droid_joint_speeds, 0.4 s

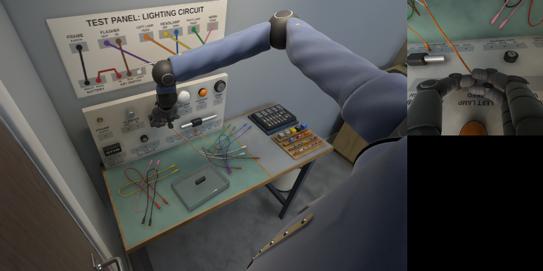R joints 94 29 -108 101 -73 -31 88, 884 -140 216, 51 -15 -85, 29 96 0, 0, tips 0 -12 160, 15 2 159, -15 -1 155. Torso joints 883. Base. Camera 110 247 912, 57 -47 -68, -62 -79 3

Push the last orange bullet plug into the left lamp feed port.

[0.00, -0.01, 0.00, -0.04, 0.01, 0.02, -0.01, 1.00, 0.000, 0.005, -0.005, 0.000, -0.003, -0.001, 0.000, -0.003, 0.002, -0.001, -0.001, 0.000, -0.001]
